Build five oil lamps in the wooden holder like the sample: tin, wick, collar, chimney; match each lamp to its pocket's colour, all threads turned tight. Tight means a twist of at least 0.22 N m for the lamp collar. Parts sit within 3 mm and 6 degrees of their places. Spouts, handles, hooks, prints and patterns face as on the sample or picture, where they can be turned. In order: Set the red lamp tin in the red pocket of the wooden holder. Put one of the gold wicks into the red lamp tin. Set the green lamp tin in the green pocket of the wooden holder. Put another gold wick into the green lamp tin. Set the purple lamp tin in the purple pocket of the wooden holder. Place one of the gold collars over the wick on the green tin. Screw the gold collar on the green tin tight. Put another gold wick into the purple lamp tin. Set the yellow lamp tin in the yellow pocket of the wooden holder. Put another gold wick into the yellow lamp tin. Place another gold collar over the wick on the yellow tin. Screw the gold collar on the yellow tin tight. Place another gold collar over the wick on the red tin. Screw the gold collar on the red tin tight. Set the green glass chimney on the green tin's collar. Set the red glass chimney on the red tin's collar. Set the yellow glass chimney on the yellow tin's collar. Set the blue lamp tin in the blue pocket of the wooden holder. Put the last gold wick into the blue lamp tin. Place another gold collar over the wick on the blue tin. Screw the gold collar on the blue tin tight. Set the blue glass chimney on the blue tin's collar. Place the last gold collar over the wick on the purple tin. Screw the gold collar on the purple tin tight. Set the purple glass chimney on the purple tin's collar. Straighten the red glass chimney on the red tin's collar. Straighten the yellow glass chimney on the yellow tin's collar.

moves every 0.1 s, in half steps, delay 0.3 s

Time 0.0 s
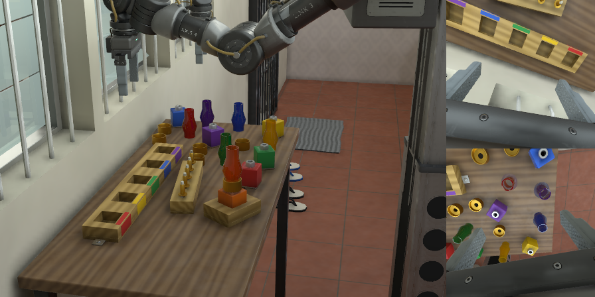C522 R486621727500600500507500600110e529526761 L447612618500600500493500400110e516582592

hold
L499500498499500503500
L493500498496504508500
L484500495491508516500
L473498496484514529500
L466498501479522539500
L468502513477532544500
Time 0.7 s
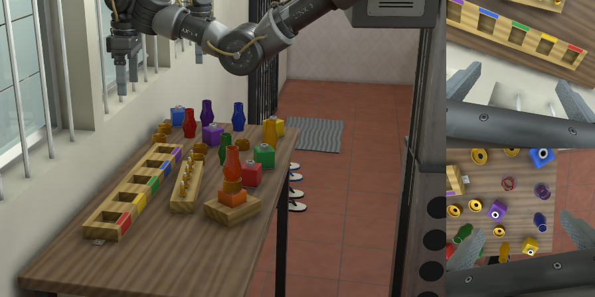C522 R486621727500600500507500600110e529526761 L446612618498600499492499400110e516582591

L483510529478542546500e507524459
L501522546479552543500e512526456
L527540560481560538500e514528449
L559564567482566527500e517530444
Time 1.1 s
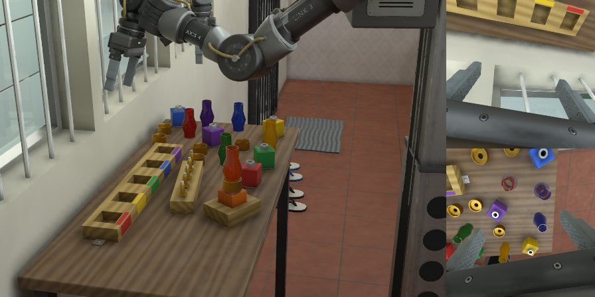C522 R486621727500600500507500600110e529526761 L440612618473595488480482404110e516585585

L592586564484570516500e519530443
L617602551486570503500e519526445
L631608531489564491500e521524450
L634606513488556485500e520520455
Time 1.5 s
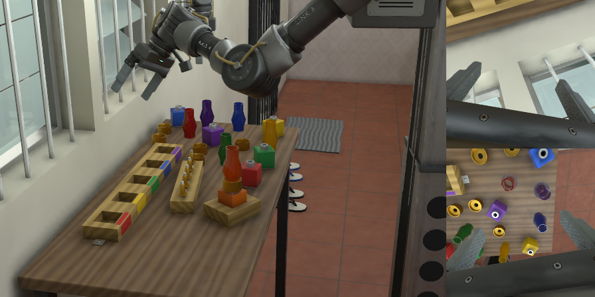C522 R486621727500600500507500600110e529526761 L445620630444582492452459422110e519591575

L620592497488544483500e517516464
L597572488490532484500e514512474
L564544489494520487500e509508484
L530522494
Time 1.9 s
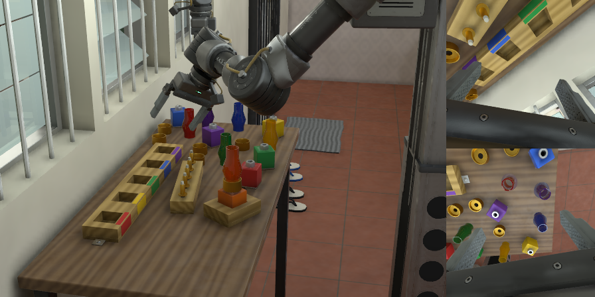C522 R486621727500600500507500600110e529526761 L473643637447584511421455459110e522595564

L508506499
hold
L498498501500500500500
hold
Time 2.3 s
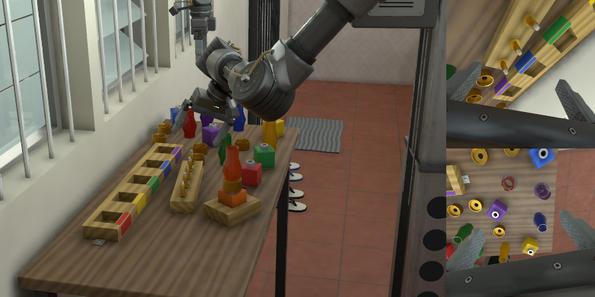C522 R486621727500600500507500600110e529526761 L484651635454588513413459471110e524597560

L500498500
L503496509502504499500
L507488527506510500500e484486508
L515476550510516499500e467470514
L525468567512524498500e454456520
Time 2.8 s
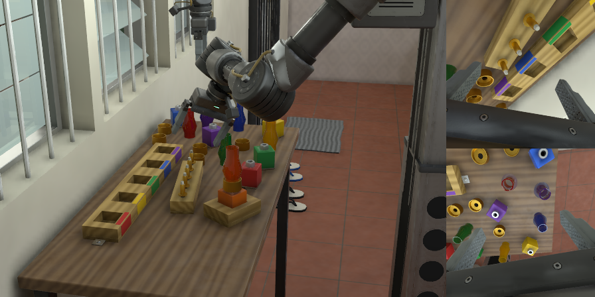C522 R486621727500600500507500600110e529526761 L484651635454588513413460471110e524597560

L539464577513532495500e445444525
L554468572510536492500e438430528
L566474556504540488500e434418531
L576484531498542482500e434404531
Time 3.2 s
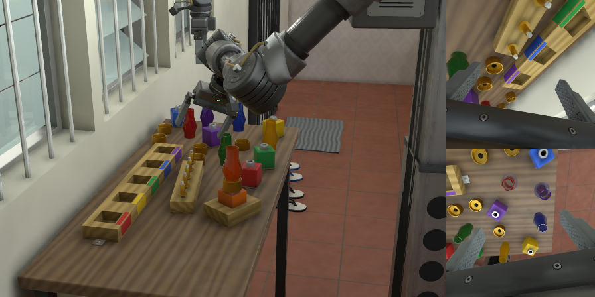C522 R486621727500600500507500600110e529526761 L487647644457587523410462478110e519592563

L575498496488540479500e438396530
L567506460480536477500e444390528
L552514429471528478500e454392526
L538512407466520480500e462394526
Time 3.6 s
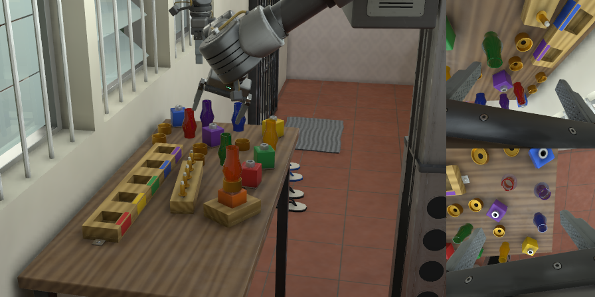C522 R486621727500600500507500600110e529526761 L498642655469588536406467498110e506576569

L523508393463514483500e470400523
L510504393463508485500e479416518
L500498407469504490500e486432513
L497496429477500493500e491448510
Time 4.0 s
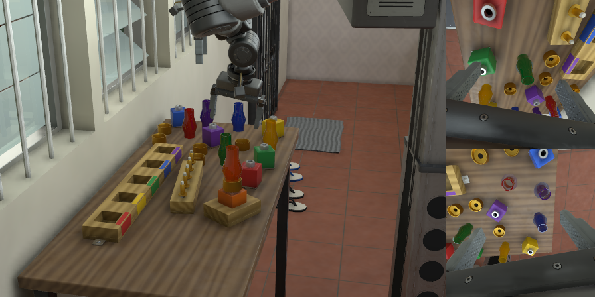C522 R486621727500600500507500600110e529526761 L511644644491597523404485525110e496555574

L498496458486500496500
hold
L501500496497500499500
hold
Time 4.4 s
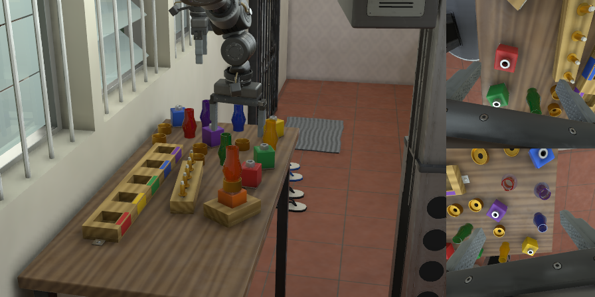C522 R486621727500600500507500600110e529526761 L512644625499600503405498530110e493541576

hold
L503500501500500500460
L506510504500500500460
L512522511500500500463
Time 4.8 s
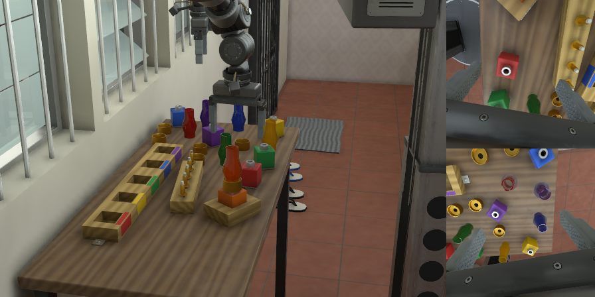C522 R486621727500600500507500600110e529526761 L511644623500600500405500530110e493539577

L524544519
L533560529
L536566530
L532562525
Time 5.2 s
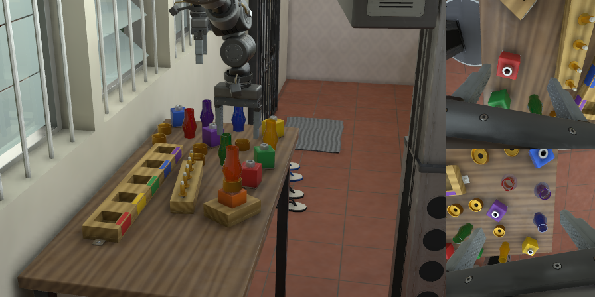C522 R486621727500600500507500600110e529526761 L513646624500600500405500530076e493542578

L520546516
L512530511
L503514503
hold
